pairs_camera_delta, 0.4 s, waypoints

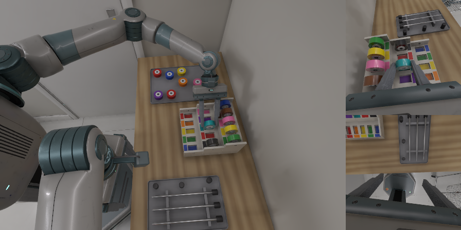R -134 177 473, 3 48 88, -11 87 -47, 128. L 157 36 724, 7 93 36, -100 8 0, 48. Base. Camera 1556, -3 -48 -88

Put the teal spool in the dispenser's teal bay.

R: position x=+0 y=+0 z=+0 rotation rx=+0.1 ry=+0.1 rz=+0.0 | L: position x=+0 y=+4 z=+7 rotation rx=+0.0 ry=+0.1 rz=-0.1 grip=-4
